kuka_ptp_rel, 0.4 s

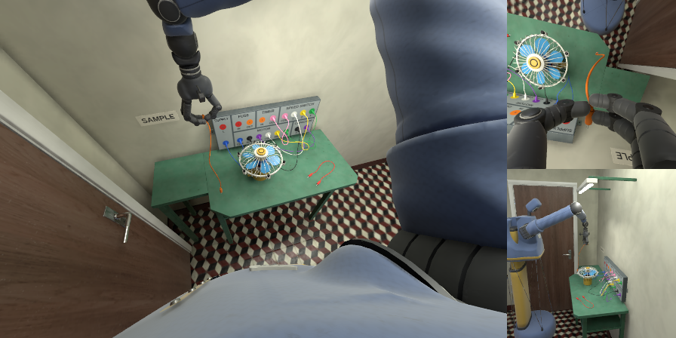R joints 117 16 -108 105 -73 20 77, 713 51 439, 4 1 -100, -20 98 0, 0, tips 0 -13 159, 15 6 159, -15 11 161. Torso joints 867. Base. Head -12 53. Camera 130 -20 855, 59 -13 -80, -22 -98 0

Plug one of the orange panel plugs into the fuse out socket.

PTP_REL {A1 0.41, A2 -2.62, A3 -3.29, A4 -7.78, A5 1.48, A6 2.34, A7 -5.31}
SET_thumb({thumb_x 0.0, thumb_y -4.5, thumb_z 2.6})
SET_index({index_x 0.0, index_y 3.5, index_z 2.0})
SET_middle({middle_x 0.0, middle_y 3.5, middle_z 2.0})
